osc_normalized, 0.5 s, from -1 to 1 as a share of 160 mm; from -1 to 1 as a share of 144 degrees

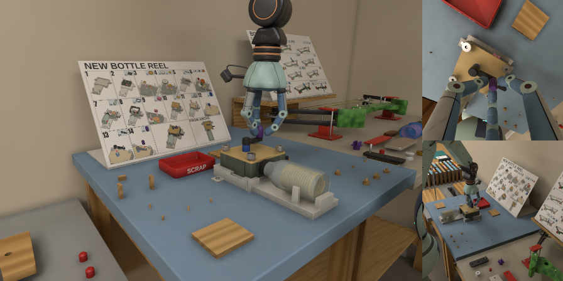R 391 158 107, 4 2 -100, 0 -100 -2, 19, tips 0 -17 146, 16 9 146, -15 8 146. Base. Camera -22 610 243, 77 -58 -26, -60 -80 -1

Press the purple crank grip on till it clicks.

[0.003, -0.004, 0.103, -0.003, 0.004, 0.000, 0.70, 0.000, -0.007, 0.000, 0.000, 0.000, 0.000, -0.007, 0.005, 0.000, 0.000, 0.000, 0.000]
